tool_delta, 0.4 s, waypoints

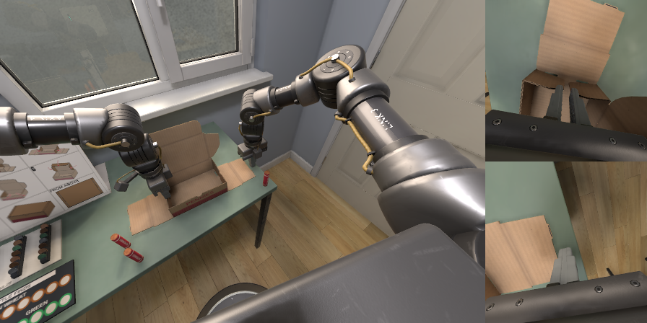R 41 567 501, 3 100 2, 86 -3 50, 0. L -267 521 327, 0 100 1, -54 -1 84, 13. Base. Camera 1385, 0 74 67, 100 0 0

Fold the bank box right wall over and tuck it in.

R502489508500500500500 L503500512501502500502 B500500500
